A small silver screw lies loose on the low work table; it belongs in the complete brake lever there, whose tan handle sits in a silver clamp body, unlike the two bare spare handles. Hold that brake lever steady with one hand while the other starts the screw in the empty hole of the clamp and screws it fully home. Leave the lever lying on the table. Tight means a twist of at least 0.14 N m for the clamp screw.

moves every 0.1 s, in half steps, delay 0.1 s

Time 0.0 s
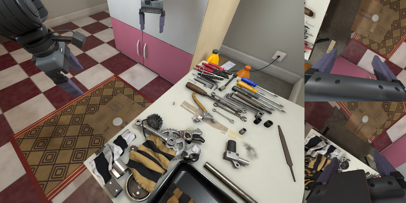C551 R444582335516597517476487596094e367538378 L503589439501599484408507539094e424541474

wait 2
Le517500513
Le527500519
Le529498520
L501500498500502500500e524498516
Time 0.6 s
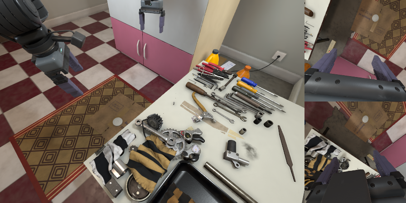C551 R444582335516597517476487596094e367538378 L503589439501599484408507539094e427541476

R499500497498492499500 L499500487499516497500e500500494
R497502492494482498500 L496498471496534494500e486502475
R494502487491474495500 L491498450494556489500e481502461
R495502485490464494500 L491496434493576485500
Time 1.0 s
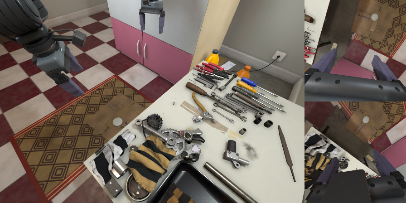C551 R444582335516597517469489594094e366538378 L503588436501598483414510550094e428541475

R496504483488454493500 L490496425492588482500
R493506478486446492500 L490496421491592477500
R494504476484440492500 L488496420490592475500
R493504478484442492500 L490496443492566482500
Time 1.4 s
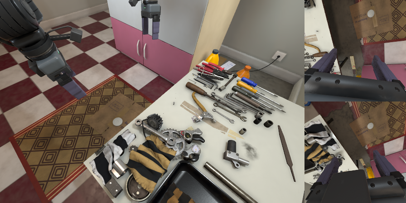C551 R443583330516598512434501575094e365538379 L500588418501597475472524593094e420540460

R494504487489464496500 L497498475497528492500
hold
hold
L499500502500500500500
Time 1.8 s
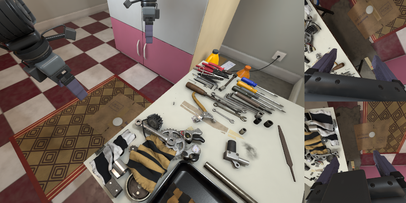C551 R442583328516598510419508559094e365539379 L499587412501596472494528596094e419539457

L498500499
hold
hold
R500500500
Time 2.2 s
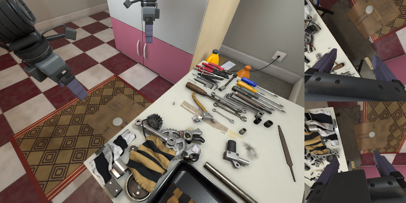C551 R442583328516598509420508559094e364539379 L499587413501596472494528596094e419539458

hold
hold
hold
R500500500500498500500
R499500497498492499500
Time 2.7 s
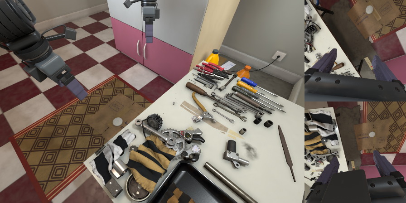C551 R442583328516598509420508559094e364539379 L499587413501596472494528596094e419539458

R498502493496486499500
R497504490494480498500
R496504488493472497500
R495504485488466498500
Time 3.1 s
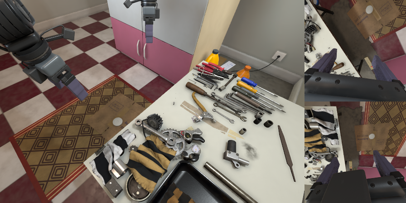C551 R441584326517598508413511548094e364539379 L499587413501596472494528596094e419539458

R494504483486460497500
R493506480485454499500
R493506478485448499500
R494506476483442500500
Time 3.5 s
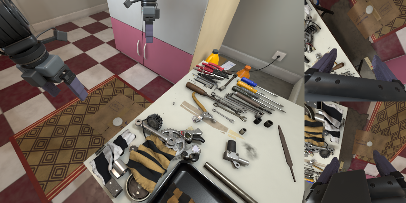C551 R440585323516599504403515521094e363539379 L499587413501596472494528596094e419539458

R492506476481438499500
R491506473481436499500
R489506472480432501500
R492506471480428503500
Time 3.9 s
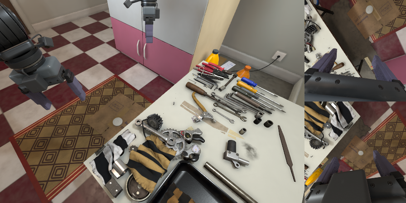C551 R439586317516599498405515473094e361539377 L499587413501596472494528596094e419539458

R492508471479428505500
R492506471479428505500e492500488
R491504473481426505500e494500493
R489506472477418509500e493500491
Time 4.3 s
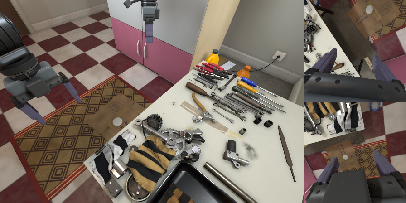C551 R437587311516598492432505427094e359539373 L499587412501596472494528596094e419539458

R489506472477424509500
R493502474480430507500
R492502476481432510500
R492504476481436510500e491500490
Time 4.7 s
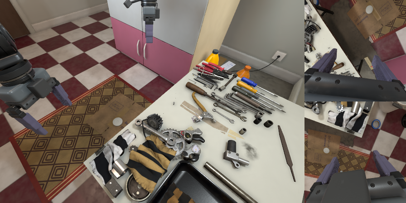C551 R435589305517597486484488402094e357539371 L499587413501596472494528596094e419539457

R493504478484440509500e495500496
R496502483484446509500e493500495
R496500483486450510500
R495500485488456508500
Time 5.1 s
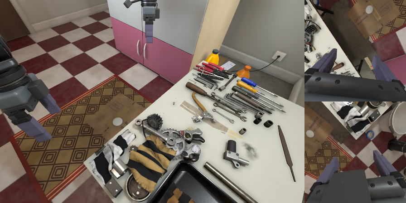C551 R433589300518596481531476408094e355539369 L499587413501596472494528596094e419539457

R497500486489462506500
R497502490492470505500e496500500
R496502494494476504500e500502504
R499500497495484502500
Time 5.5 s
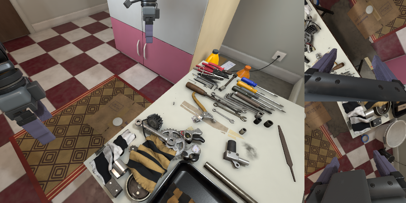C551 R432589297519596478557471423094e353539368 L499587413501596472494528596094e419539457

R499500497497492501500
R499500497497496501500
hold
hold
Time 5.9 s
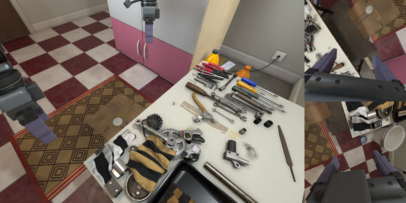C551 R432589296519596477564470429094e353540368 L499587413501596472494528596094e419539458

hold
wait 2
R502500501
hold
hold
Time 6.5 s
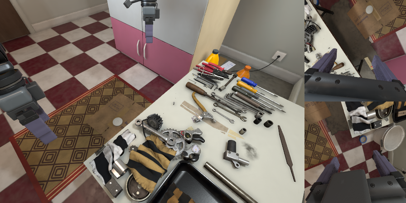C551 R432589297519595477564470429094e353540368 L499587413501596472494528596094e419539458

hold
L501500498
L504500489501508496500
L512498475502522490500
L520496454503536482500
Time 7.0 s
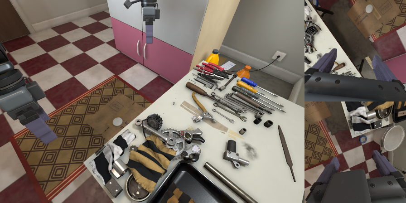C551 R432590297519595477564470429094e353540367 L500587411502596473499527596094e420539457

L528494432506552474500
L535488408507568466500
L538480388508582458500e539494470
L537472369510594450500e544490463
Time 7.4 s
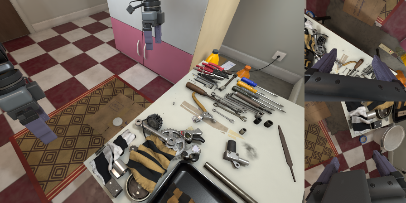C551 R433589297519595477564470429094e353539367 L508585391513596474554515583094e427539452

L533464348512604440500e547488462
L524458331514614435500e547486460
L510452322516620429500e552482458
L493446315519624424500e552478460
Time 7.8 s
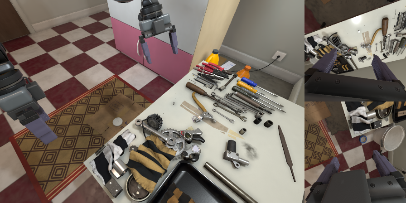C551 R432590297519595477564470429094e353539367 L513577360531589467594477524094e436536446

L474448317519628417500e552476460
L452456328521628416500e551472462
L435468345522626414500e552468464
L429482368522622414500e551466466
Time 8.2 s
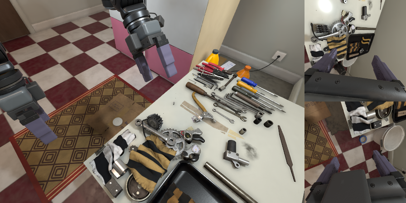C551 R432589297519595477564470429094e353539367 L506567321539573445543432440094e448531436

L425500394523616419500e551466468
L429514422520608424500e547464471
L438526449520600431500e543464476
L449534472519590439500e540464479
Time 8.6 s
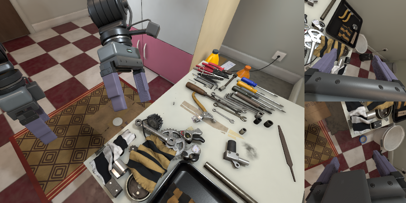C551 R432589297519595477564470429094e353539367 L491568300525564428444449435094e459523429

L465540491518578447500e535466481
L480538503515568454500e532468484
L488534510514558463500e527472487
L494528515513544473500e520478488
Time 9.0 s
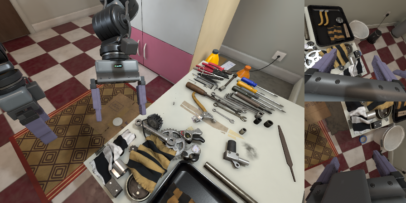C551 R433589297519595477564470429094e353539367 L484576298509567426404486476094e467515424

L499520513509532482500
L503512510504520489500
L502506505502508494500
hold
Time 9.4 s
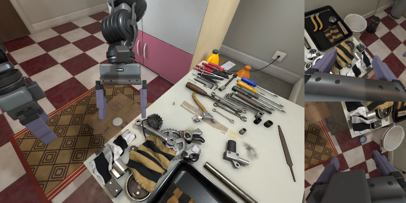C551 R433589297519595477564470429094e353539367 L484580301503570429400500496094e471511423

hold
hold
hold
B503503505
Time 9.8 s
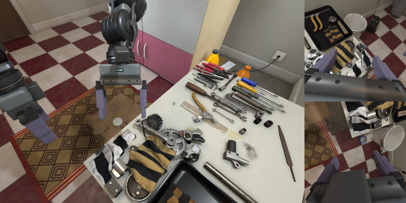C551 R432589297519595477564470429094e353539367 L484580301503571429400500496094e471511423

B510510517
B518520532
B526530546
B532538558
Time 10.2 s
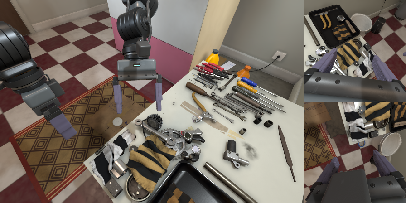C551 R448590301520595478569470434094e362539367 L499580308508571430401500489094e477511428

B536543566
B538545568
B537543566
B534540561
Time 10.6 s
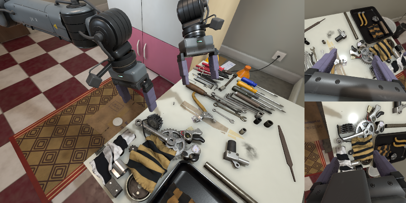C551 R505589326525595484582470451094e408539370 L553580344523571433406500467094e505511457

B528533552
B521525540
B513515525
B505506509
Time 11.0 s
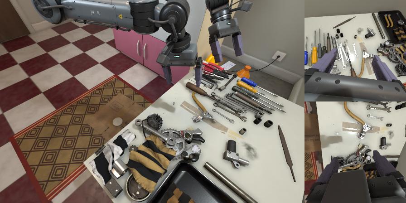C551 R533589345527595487587470461094e428539375 L578580369531571437410500456094e515511473

hold
hold
hold
hold
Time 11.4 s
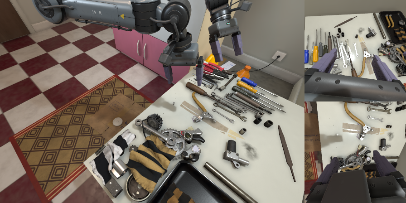C551 R532590344527595487588470462094e431539376 L577580369531571437410500456094e516511475

hold
hold
hold
hold
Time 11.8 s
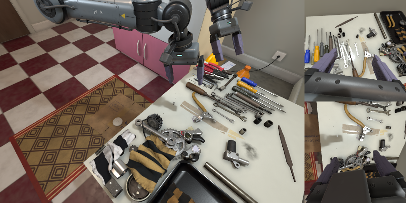C551 R533589345527595487588470462094e431539377 L578580370532571437411500455094e516511475

hold
hold
R500510500e500510500 L500510500e500510500
R500526500e500526500 L500526500e500526500
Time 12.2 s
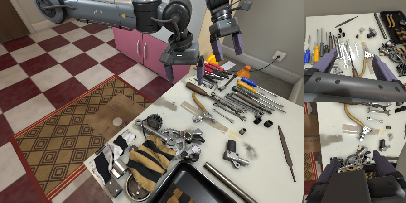C551 R533590345527595487588470462094e431539377 L578580370532571437411500455094e516511475

R498540499e500538500 L498540499e500538500
R500548500e500542500 L500548500e499542497
R500552500e500542500 L500552500e498542495
R500546500e500542500 L500546500e499542497
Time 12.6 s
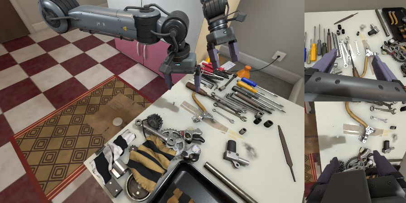C551 R533599345527595487588470462094e431547377 L578590370532571437410500455094e516518475

R500542500e498540499 L500540500e500542500
R500540500e500540500 L502540501e500540500
R500540500e500540500 L502540501e500540500
R500538500e500540500 L500540500e502540501
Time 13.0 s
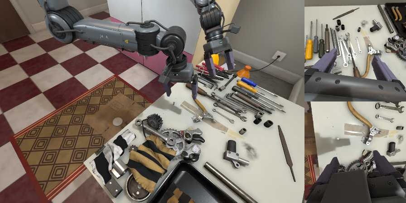C551 R533609345527595487588470462094e431556376 L578599370532571437410500455094e515528474

R500532500e500540500 L500532500e502540505
R500518500e500534500 L500518500e503534508
hold
hold
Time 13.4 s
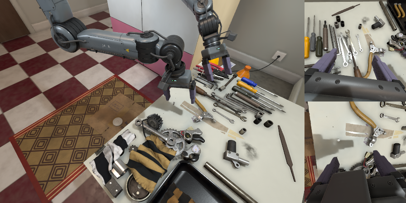C551 R533615345527595487588470462094e431564376 L578605370532571437411500455094e516536475

hold
hold
hold
hold
L500500500
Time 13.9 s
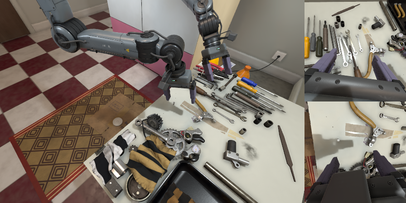C551 R533614345527595487588470462094e431564376 L578605369532571437411500455094e516536475

R500500500e500512500 L500498500e502512507
Re502522501 Le505522510
Re502528501 Le506528513
R499498502e502530501 Le508528512
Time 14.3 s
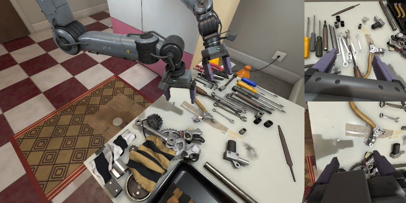C551 R533614345527595487588470462094e431567377 L578605369532571437410500455094e516539477

Re504534500 Le508530512
Re506536500 Le508534512
Re506538500 Le508536512
Re507540498 Le509534510
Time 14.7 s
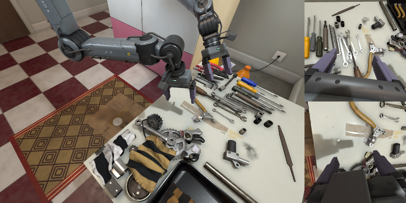C551 R533614345527595487587470462094e432574377 L578605369532571437411500455094e518546479

Re509540499 Le508534507
Re510538497 Le509534505
Re510538497 Le507534505
Re511536498 Le507530503
